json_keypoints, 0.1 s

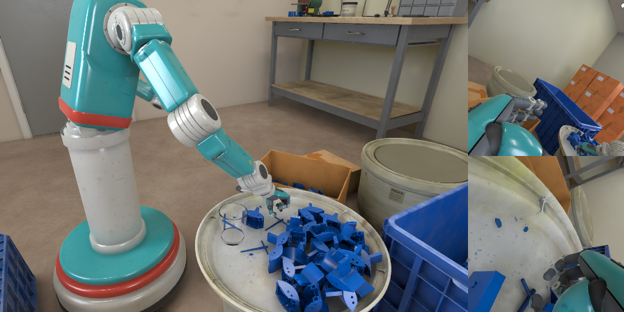R 329 -357 311, 2 -26 -97, 100 9 0, 9, tips 11 18 72, 11 45 72, 4 28 49, -6 26 43, -14 26 39. L 337 94 516, -29 -96 2, -96 29 -2, 63, tips 10 8 81, 14 -69 82, 3 -70 83, -8 -70 80, -19 -69 68. Camera -160 -778 794, 56 70 -44, 78 -62 0
{"right": {"points": [326.3, -326.3, 427.3, 314.8, -358.4, 311.4, 343.8, -355.7, 311.4], "thumb": [10.9, 17.5, 71.8], "index": [11.2, 44.6, 72.4], "middle": [4.4, 28.5, 48.9], "ring": [-6.3, 26.3, 43.1], "little": [-14.2, 25.6, 39.1]}, "left": {"points": [371.9, 208.6, 513.1, 297.0, 106.0, 514.9, 376.7, 81.7, 516.7], "thumb": [9.9, 7.6, 81.4], "index": [13.9, -69.4, 82.1], "middle": [2.6, -69.7, 82.7], "ring": [-8.3, -70.2, 80.2], "little": [-18.6, -68.6, 67.6]}}

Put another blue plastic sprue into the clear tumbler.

{"right": {"points": [326.4, -326.4, 416.2, 314.8, -358.5, 300.2, 343.9, -355.7, 300.2], "thumb": [11.0, 17.9, 71.8], "middle": [4.4, 28.8, 48.5], "ring": [-6.4, 26.2, 42.4], "little": [-14.1, 25.6, 39.1]}, "left": {"points": [371.8, 208.7, 513.1, 296.9, 106.1, 514.9, 376.6, 81.8, 516.7]}}
